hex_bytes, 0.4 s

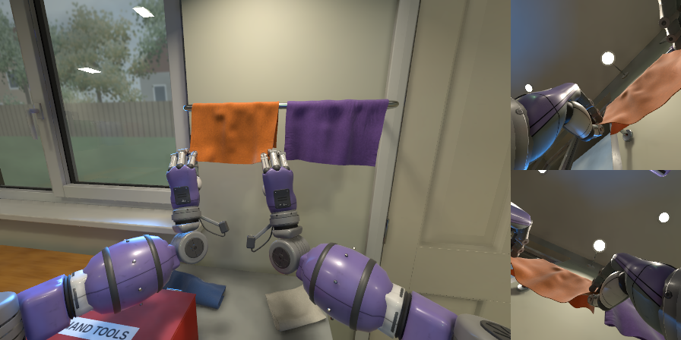R 28 74 482, -12 -49 86, -7 -86 -50, 5, tips 15 35 124, 21 55 126, 4 56 126, -13 54 122. L -166 74 511, -12 -48 87, 7 87 49, 6, tips 15 -35 124, 21 -54 126, 4 -57 125, -12 -55 122. Base. Head 8 12. Camera 1391, 0 21 98, 100 0 0

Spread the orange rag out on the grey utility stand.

8027EE7FF800800800FFF7F58438028017BE7F88007A78037FF7BB7F57FE818800800800800FF88027B28038018447F380084F8027FF846802800800800800800
